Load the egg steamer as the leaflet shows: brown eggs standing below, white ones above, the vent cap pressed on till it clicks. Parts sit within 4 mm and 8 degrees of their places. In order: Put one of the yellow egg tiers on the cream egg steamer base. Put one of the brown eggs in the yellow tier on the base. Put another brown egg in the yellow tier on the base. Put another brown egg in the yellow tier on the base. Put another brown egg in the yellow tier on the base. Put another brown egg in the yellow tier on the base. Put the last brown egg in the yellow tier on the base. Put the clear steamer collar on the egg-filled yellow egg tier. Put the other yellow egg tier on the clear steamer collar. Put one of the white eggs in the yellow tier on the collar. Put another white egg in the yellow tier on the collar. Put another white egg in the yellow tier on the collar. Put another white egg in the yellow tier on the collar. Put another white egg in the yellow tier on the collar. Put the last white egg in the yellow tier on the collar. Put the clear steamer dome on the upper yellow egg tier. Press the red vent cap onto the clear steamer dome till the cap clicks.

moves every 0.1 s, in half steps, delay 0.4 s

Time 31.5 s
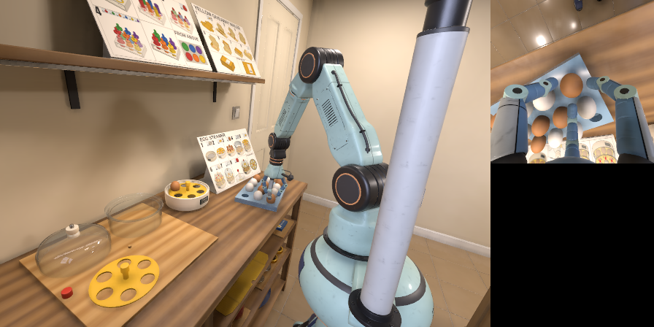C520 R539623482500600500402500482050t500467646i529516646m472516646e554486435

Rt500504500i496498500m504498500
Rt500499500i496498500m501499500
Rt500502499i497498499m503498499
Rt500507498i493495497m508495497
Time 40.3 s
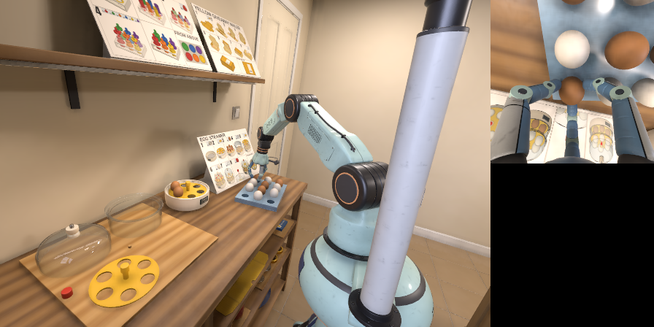C520 R525626538493600504425497434038t500472647i523514646m476514647e551520462

Rt500512496i486492494m514492493
R500488500m514492494
R499470498
R498448497
R491430489
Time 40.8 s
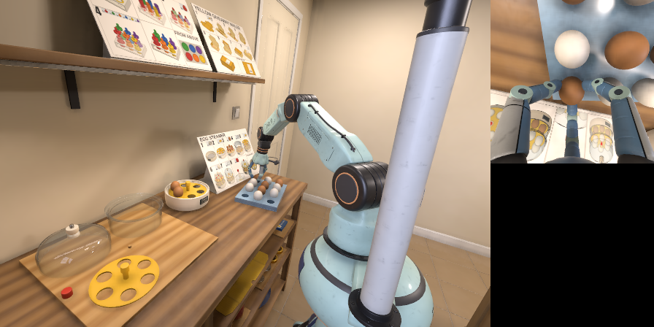C520 R524626538493600504425497434036t500473646i522513646m478513646e551520462

R470426474500504500500
R448430457498506501500
R432448443498506501500
R426470435
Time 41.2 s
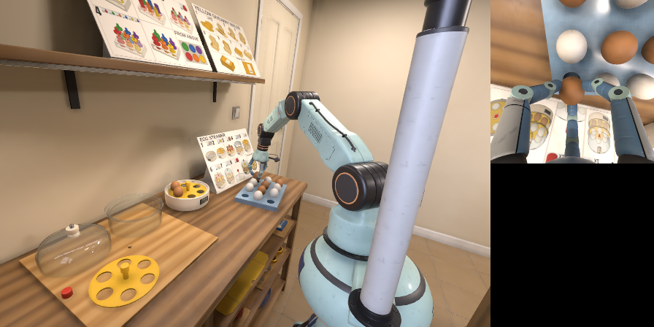C520 R524620537492600504425497434035t500474646i522512646m478513646e551517461

R419484432500504500500
R417494433497506499500
R414498435497506499500i487494494
R410498440500506500500
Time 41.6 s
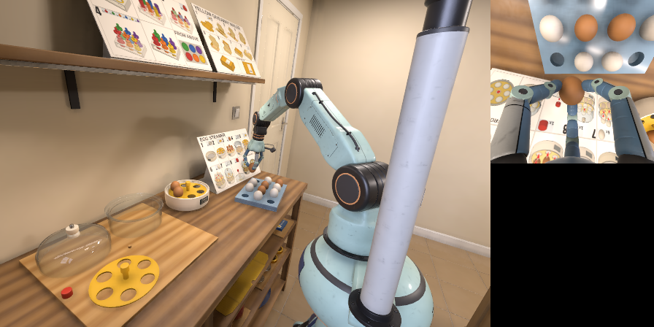C520 R514606529492600505423497436035t500474646i522512646m478513646e548506453

R408498446501506502500
R407498451498506501500
R404498458498504501500
R399498461498504501500
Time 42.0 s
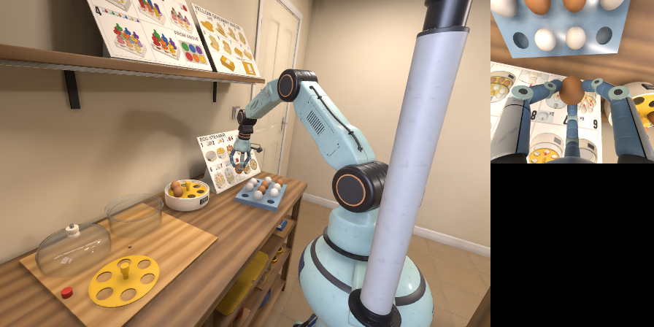C520 R496604514493600504421497439035t500474646i521512646m478513646e540501444

R398498466498506501500
R399498472501506502500
R396502475501504502500
R397508476498504501500
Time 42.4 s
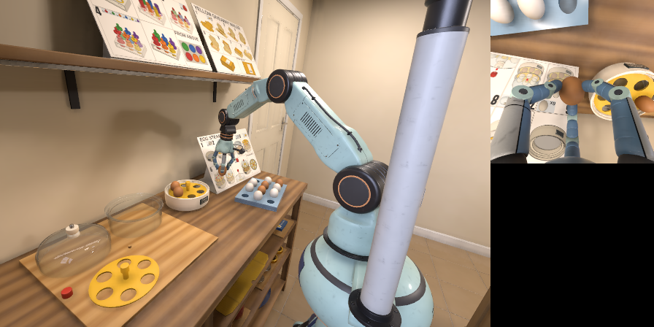C520 R476603503493600505418497443035t500474646i521513646m478513646e530503439

R405520478498506501500
R420532483501506502500
R449538489
R474538495
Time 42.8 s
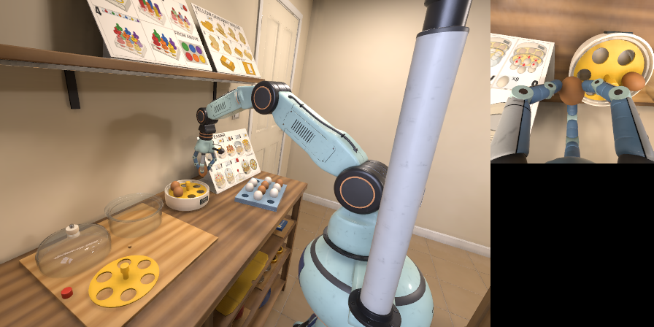C520 R453603496493600505416497446035t500474646i521513646m478513646e518514437

R491522501i487494495m514493494
R498508501
hold
hold
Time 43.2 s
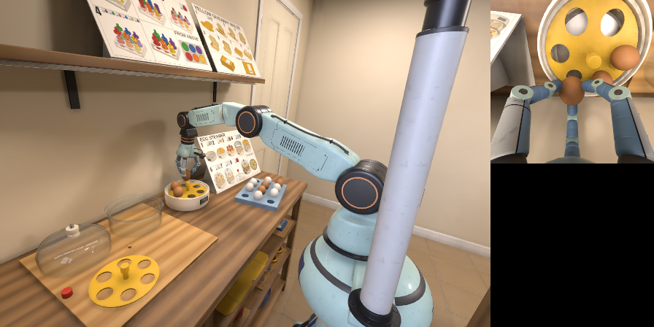C520 R436609492494600505414497449035t500474646i521513646m478513646e508533437

hold
R501514502498500497500
R499530503497500495500
R498532501
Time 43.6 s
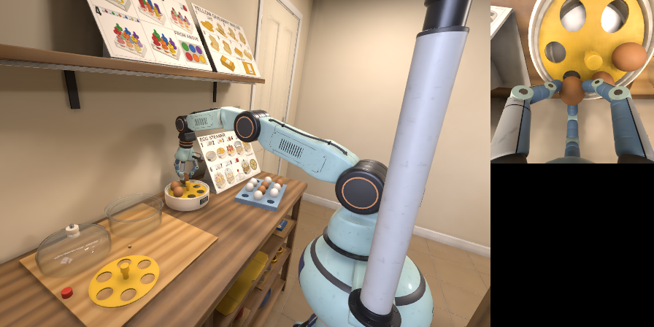C520 R435612492493600505414497449035t500474646i521513646m478513646e507535437

R498518501499500498500
R500508500
hold
hold
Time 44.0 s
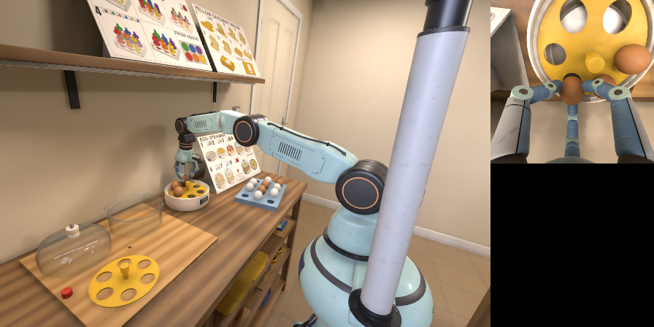C520 R435616492495600504414498449035t500474646i521513646m478513646e507541438

R500502500t500508497i489495496m510495496
Rt500503499i496498499m504498499
Rt500499500i501501500m499500500
R500498500t500497500i503502500m497501500
R500486500t500495500i504502500m496502500
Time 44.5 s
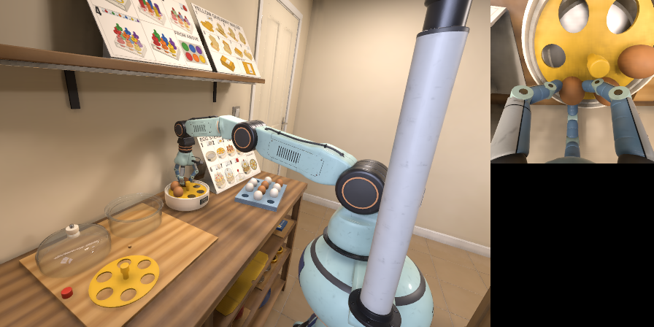C520 R435618493496600504414499449035t500474646i521513646m478513646e506544438

R502470499t500490500i509505500m491505500
R503446498500502500500t500493500i507504500m493504500
R508432498500506500500i505502500
R532442499500510500500
R561462500497514499500
R584476503497518499500
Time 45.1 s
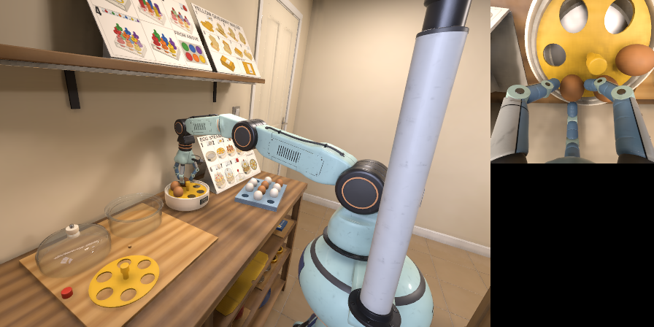C520 R435615493496600504414499449047t500468646i526516646m473516646e506543438

R599488505499520498500
R607494507499520498500
R609500511499520498500
R609500513497520499500
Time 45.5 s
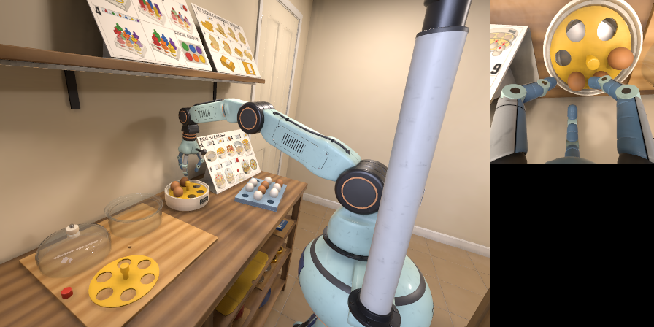C520 R442603492496600503410498455056t500464646i531518646m469519646e511526436

R609500513496522498500
R609500518498522497500
R606502520499520498500
R604502525499520498500
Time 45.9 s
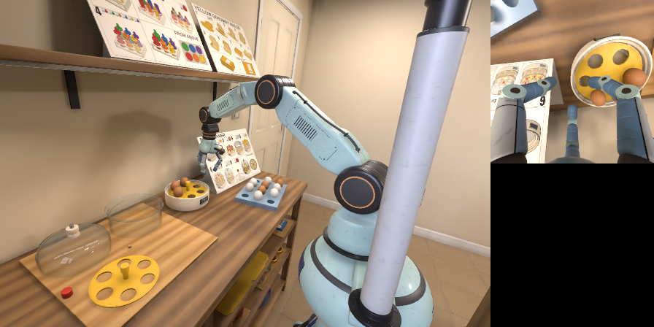C520 R464602494497600504405498470056t500464646i531518646m469519646e524506435

R605502530499522498500
R602500534499520498500
R603500538498520497500
R602500541498520497500
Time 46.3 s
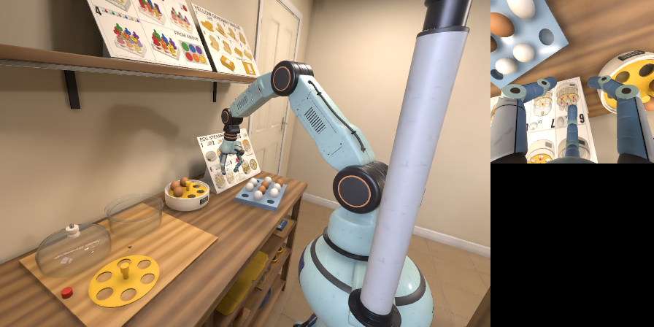C520 R488602498497600503401498485056t500464646i531518646m469519646e535496436

R599502543499520498500
R596502547499522498500
R595504548499522498500
R595510548499520498500
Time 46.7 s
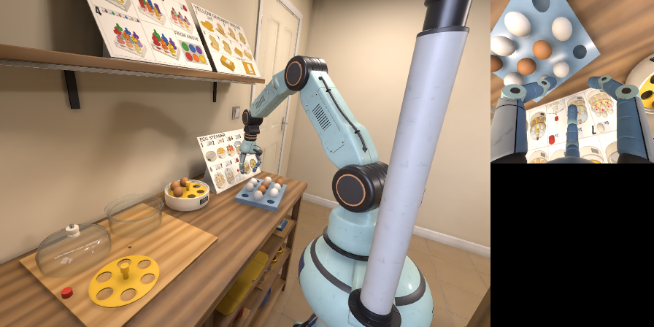C520 R511602505499600502400499501056t500464646i531518646m469519646e546492439

R595518548499520498500
R588530545499520498500
R573544540500518500500
R553550529502514499500
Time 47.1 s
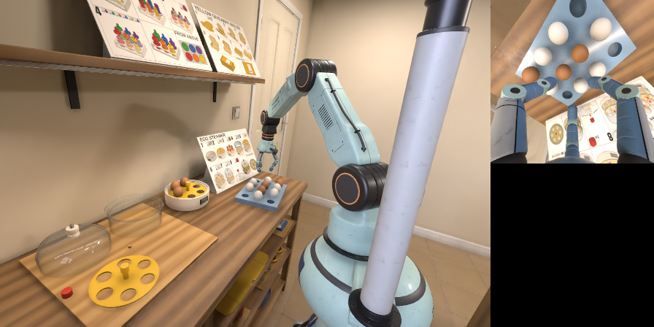C520 R532602515499600501401499517056t500464646i531518646m469519646e555493444

R527546514
R510532505502502499500
hold
R500502500
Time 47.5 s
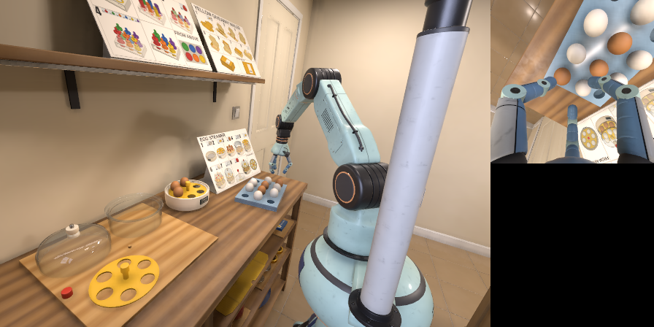C520 R551609525499600500405499531056t500464646i531518646m469519646e563499453

hold
hold
R500504500i499500500m500499500
R498524501t500504500i496498500m504497500
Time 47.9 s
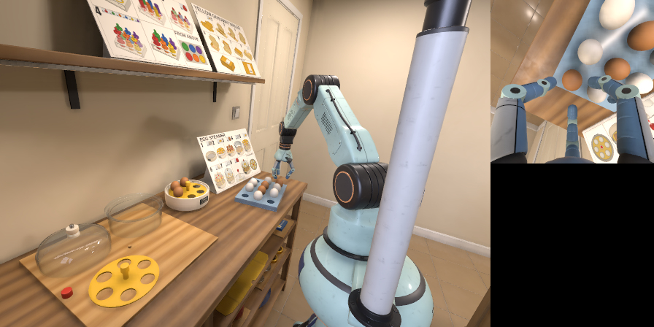C520 R555616527500600500406500534056t500464646i531518646m469519646e564503456

R498546501
R498550501t500504500i496498500m504498500
R498538501t500504500i496498500m504498500
R500520500t500504500i496498500m504498500
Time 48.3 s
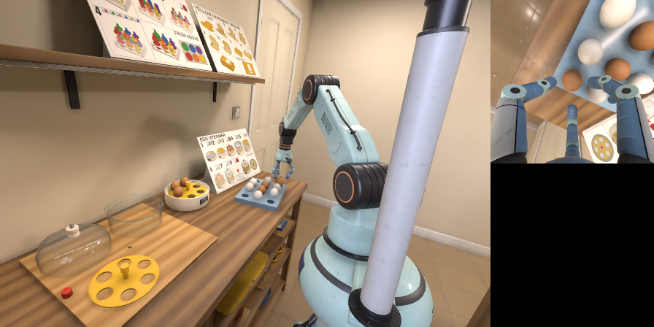C520 R555617527500600500406500534056t500464646i531518646m469518646e564503456

R500506500500500500500t500504500i496498500m504498500
Rt500504500i496497500m504498500
Rt500504500i496497500m504498500
Rt500499500i496497500m499500500
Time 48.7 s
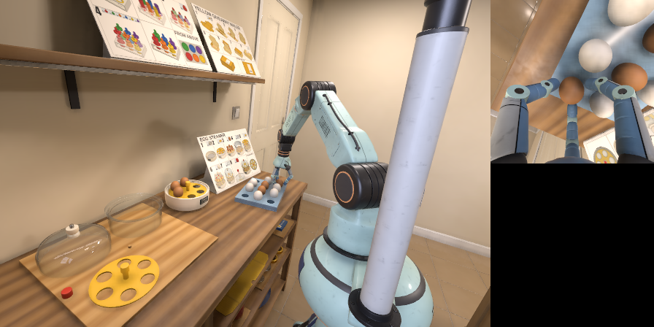C520 R554626527500600500406500534044t500470646i526515646m474515646e563508459

Rt500502499i497498499m503498499
Rt500507498i493496497m508495497
Rt500509497i491495496m511494496
R500498500
R500486500
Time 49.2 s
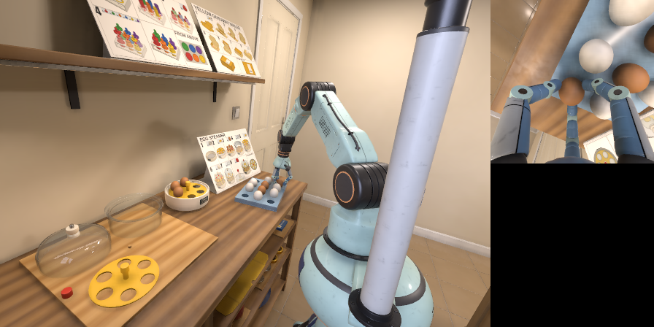C520 R554626527500600500406500534038t500472646i522513647m476514647e563509460

R499470498t500507498
R491450494
R478436487
R453440472
R428450459500502500500
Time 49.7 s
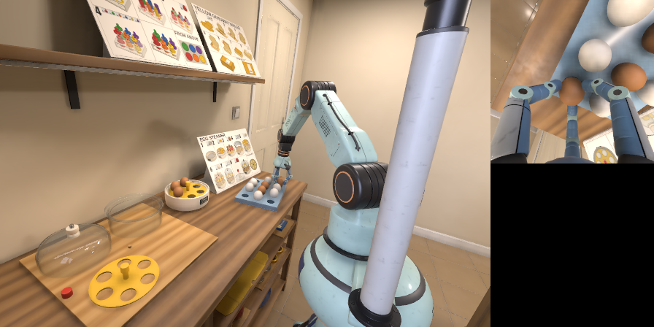C520 R554624527500600500406500534036t500474646i521513646m477513646e563508459

R412464451
R408478448498502501500
R407488447
R405494448498502501500t500509497i489494495m511493495
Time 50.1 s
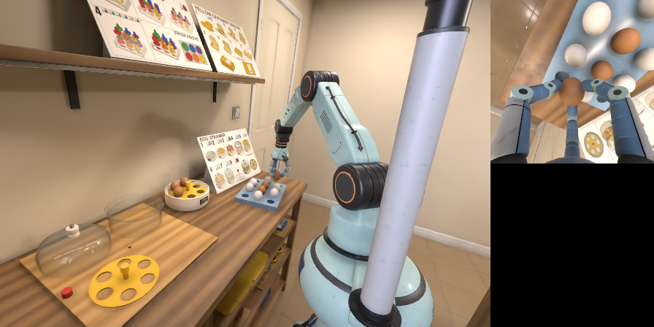C520 R547612523500600501406500534036t500474646i521513646m477513646e561500453

R405496448i489493495m512492495
R404496446t500510496i487492494m513491494
R406498445498502501500
R406498445m513492494
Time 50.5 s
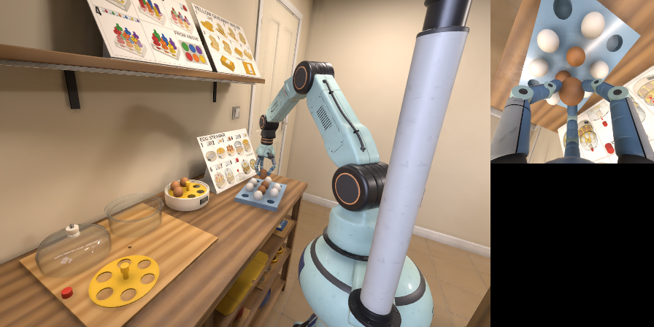C520 R527607511500600500407500536036t500474646i521513646m477513646e552495445

R404496446i488493494
R405496448
R404498446498502501500
R404498446
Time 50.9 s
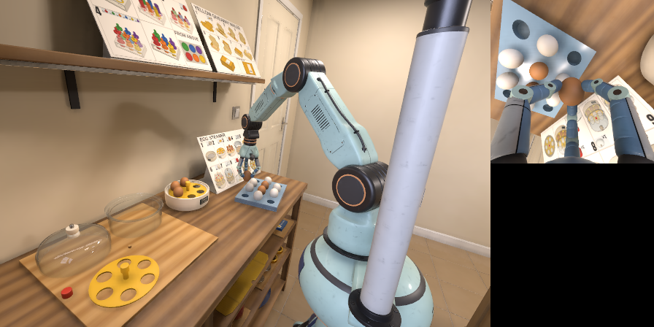C520 R506607499500600500407500537035t500474646i521512646m477513646e543494439

R404498446
R407498447501502502500
R407502447
R407504447
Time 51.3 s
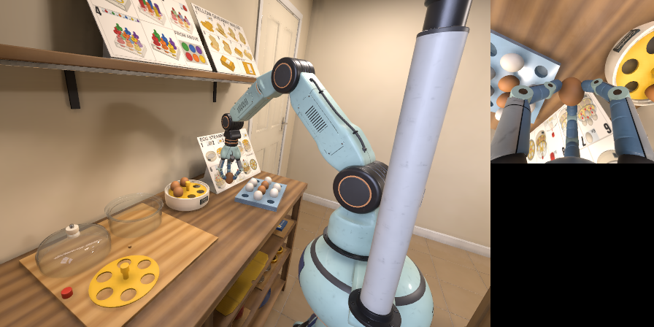C520 R485606487501600500408501538035t500474646i521512646m477513646e534495433

R414510451498500501500
R422516456498502501500
R446526469
R471530483
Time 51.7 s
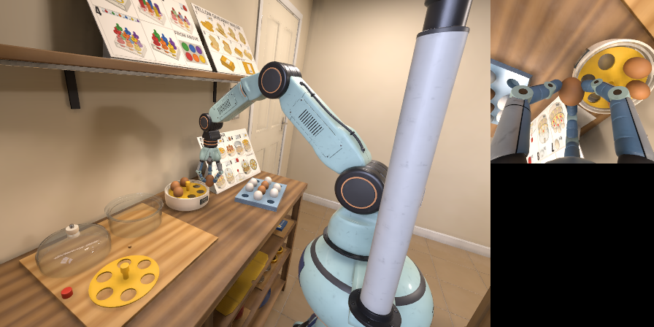C520 R465606476501600500408500539035t500474646i521512646m477513646e524499428

R489520493
hold
hold
hold
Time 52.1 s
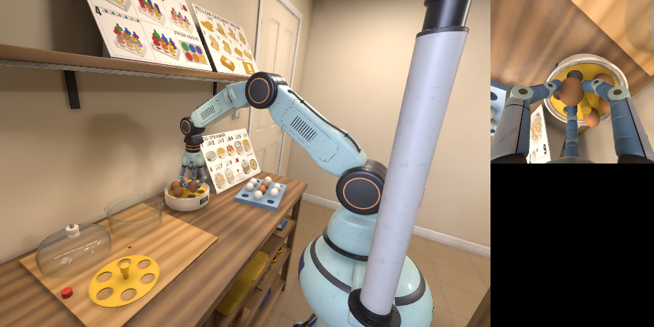C520 R450611467501600500408501540035t500474646i521512646m477513646e515507425

hold
R499518503
R498532504
R499530503
R498518501
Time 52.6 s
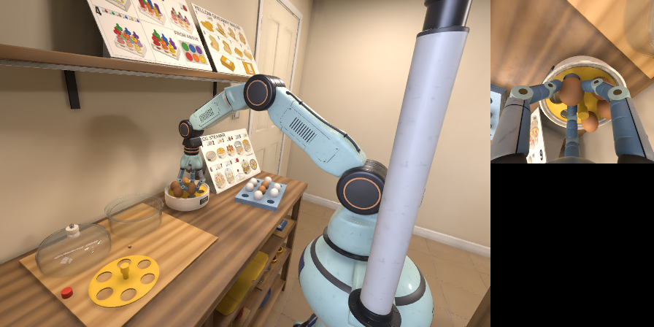C520 R449612467500600500408500540035t500474646i521512646m477513646e513508425

R500508500
hold
hold
R500502500t500506498i494496498m507496498
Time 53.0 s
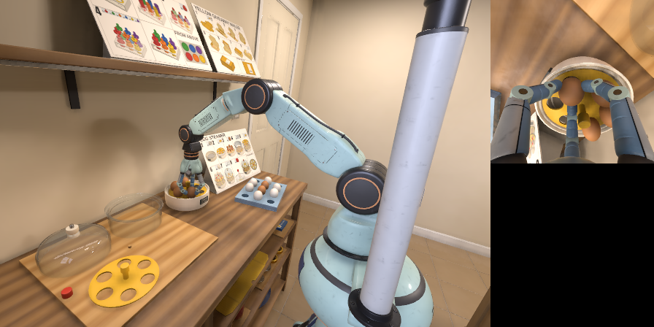C520 R449618467501600500408501540035t500474646i521512646m477513646e512511426

R500504500t500501500i499500500m501500500
R500502500t500498500i502501500m498501500
R500500500t500496500i503502500m496502500
R500488500t500491500i509505500m492505500
R503470501t500491500i509506500m492505500
R516454507500498500500t500495500i507504500m495503500
R534446514500496500500t500499500i503502500
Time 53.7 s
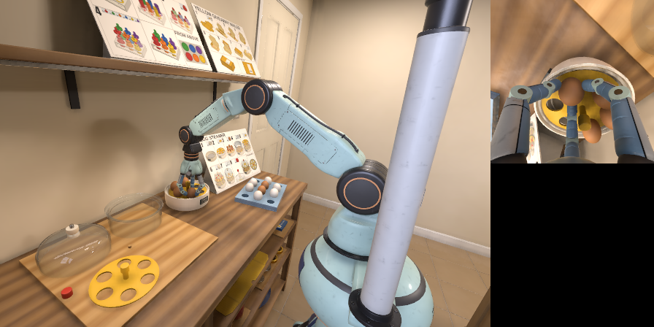C520 R449618467500600500408500540039t500472647i523513646m476514646e512512426

R562456525500494500500
R586470537500490500500
R597484544500488500500
R600492545500488500500
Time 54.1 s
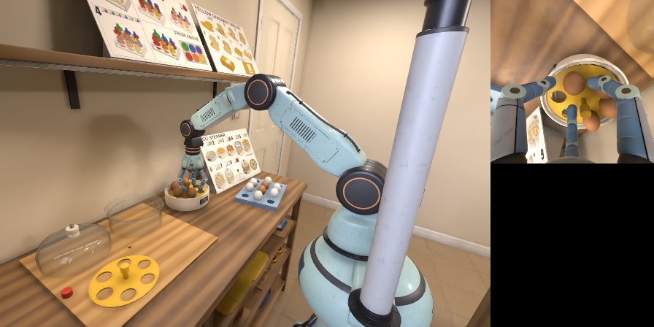C520 R451611468500600500408500539057t500463647i531518646m468518647e514508425

R599498543501488497500
R600500542501490497500
R601502544501490497500
R599502543500488500500
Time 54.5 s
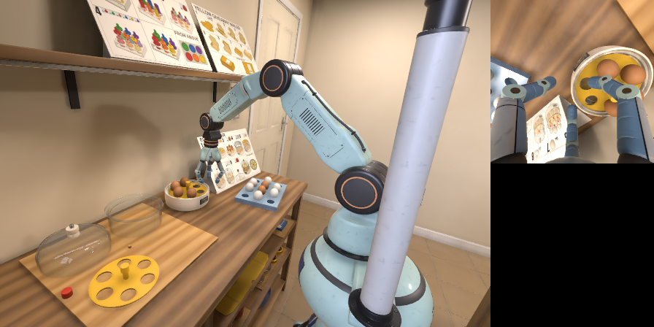C520 R470605477499600500405499532057t500463647i531518646m468518647e525498427

R600506545499488498500
R599506543501488497500
R596510542502488499500
R595514541502490499500
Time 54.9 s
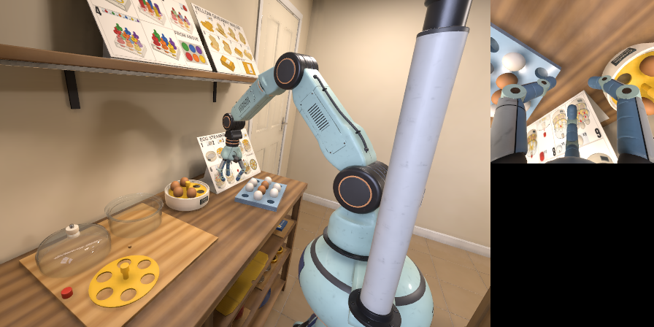C520 R492605486500600500403500524057t500463647i531518646m468518647e535492430

R592524540501490497500
R579532534501490497500
R552538524
R526534512500498500500
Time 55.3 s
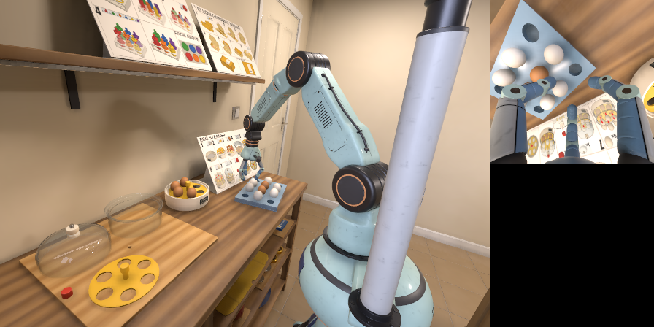C520 R513607495499600500401499514057t500463647i531518646m468518647e545490435

R512522504
hold
hold
hold
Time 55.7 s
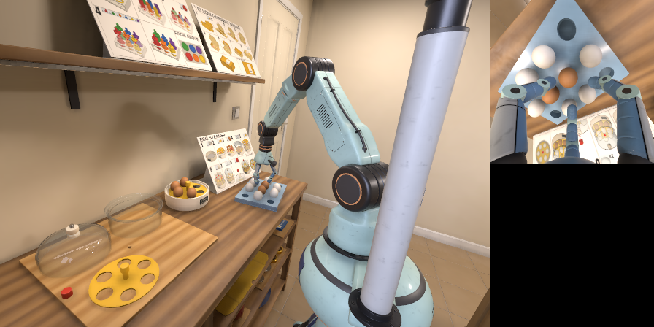C520 R528614502500600500400500509057t500463647i531518646m468518647e551492441

hold
R501526502t500505500i496498500m504498500
R501548502
R501548502t500505500i496498500m504498500
R500536500t500505500i496498500m504498500
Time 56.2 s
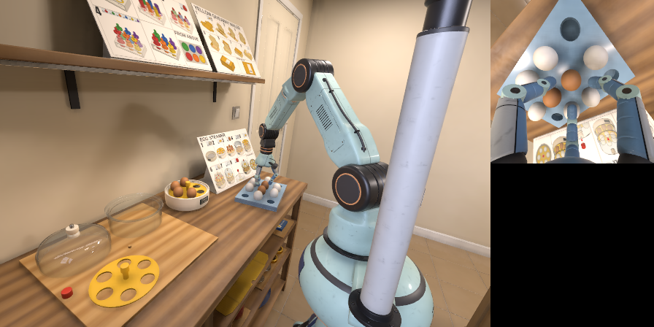C520 R529616502500600500400500509057t500463647i531518646m468518647e551493443

R500520500t500505500i497498500m504498500
Rt500505500i497498500m504498500
Rt500499500i497497500m504498500
Rt500499500m504497500
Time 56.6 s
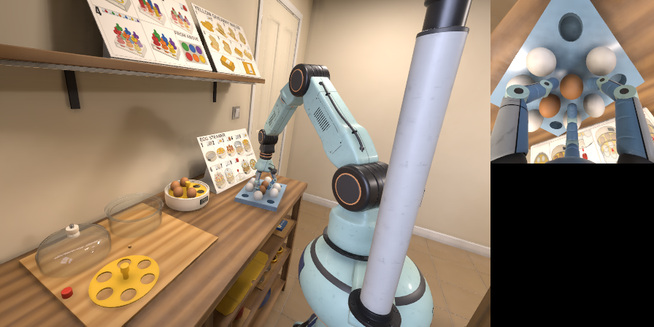C520 R529624502500600499400500509048t500468647i528517646m472516647e550497446

Ri497498501m500499500
Rt500503499i498499499m503498498
Rt500507498i494497497m508496497
Rt500509497i491495496m511494496
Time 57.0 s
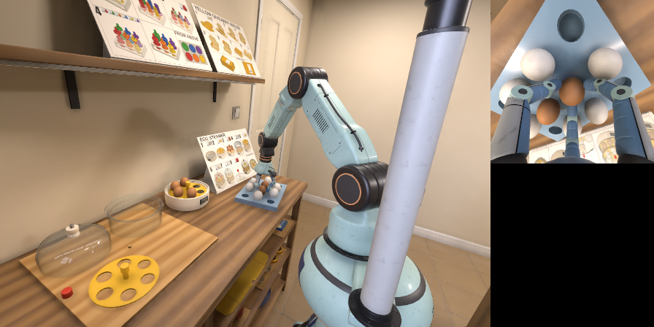C520 R529626502500600500400500509040t500471647i524514646m476514647e549499447

R500498500
R499488498
R499472498
R495452499500498500500
R482440497500496500500
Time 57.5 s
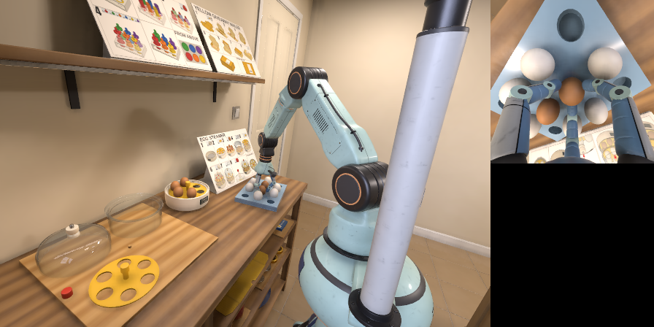C520 R529626502500600500400500509037t500473646i522513646m477513646e549499447

R452438494500490500500
R424446490500486500500
R404462488499484498500t500509497i490495496m510493496
R399476489500482500500t500510497i488494495m512492495
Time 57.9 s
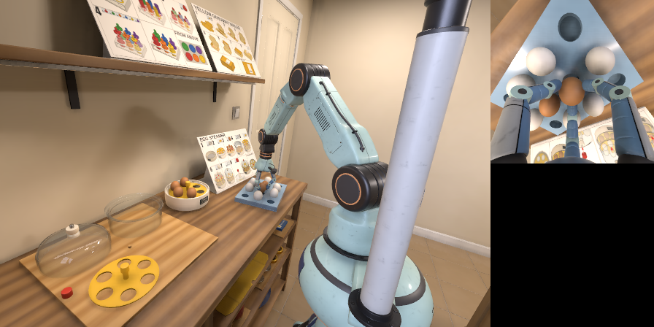C520 R528620502500600500400500508037t500473646i522513646m477513646e550496445

R399486489500482500500t500511496i487493494m513491494
R398490487500482500500i487493495
R397494488500482500500
R397496488499484503500t500509497i490495496m511493495
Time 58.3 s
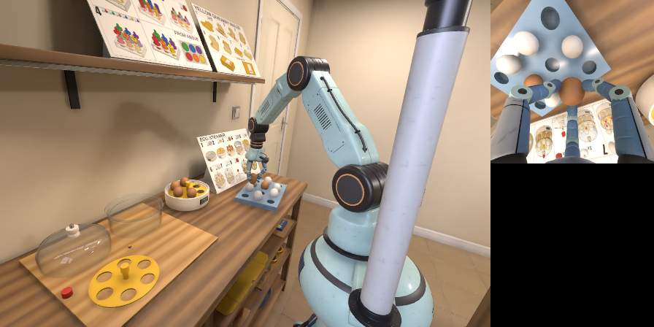C520 R514609500500600500400500499037t500473646i522513646m477513646e545493439

R396498486499484503500t500508498i491496497m510494496
R397498488501482502500
R397500488501482502500t500509497i490495496m511493495
R398504487500484500500t500510496i488493495m513492495
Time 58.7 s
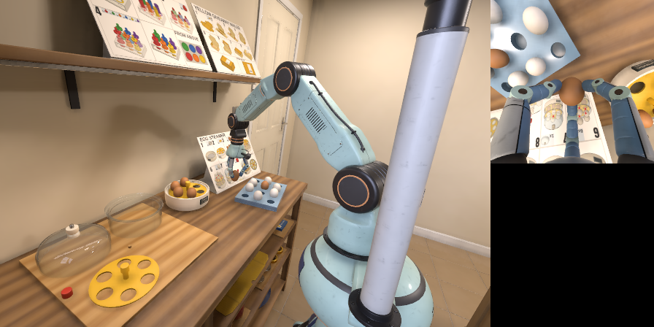C520 R491606497501600500401501485036t500473646i522513646m477513646e535498438

R406510487500484500500m513491494
R418518492499486503500t500510496
R443526495499492503500
R467530496
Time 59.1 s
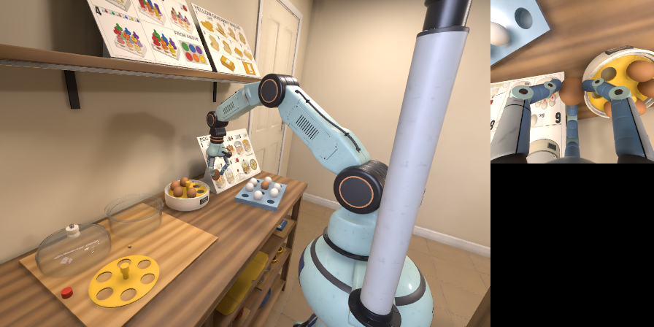C520 R469606495501600500404501473037t500473647i522513646m477513646e524508437

R487518498
hold
hold
hold
